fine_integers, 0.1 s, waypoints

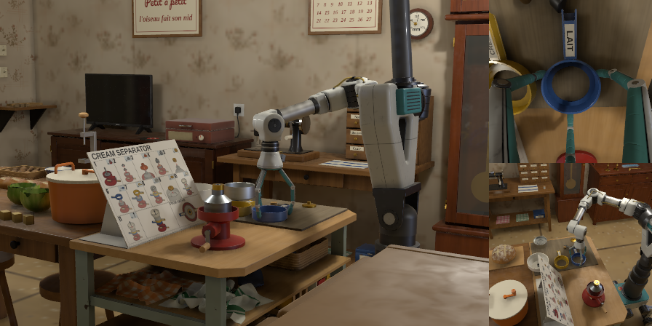R 508 -171 34, 0 0 -100, -87 50 0, 114, tips 0 -62 199, 55 32 199, -55 32 200. Base. Camera -628 1770 526, 53 -83 -14, -84 -54 1
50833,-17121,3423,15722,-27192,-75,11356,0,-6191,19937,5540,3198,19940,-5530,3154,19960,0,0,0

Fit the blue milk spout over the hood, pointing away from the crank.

50798,-17092,4207,15723,-27195,-75,9794,0,-4613,19930,3414,1968,19948,-3495,2029,19968,3,10,-1
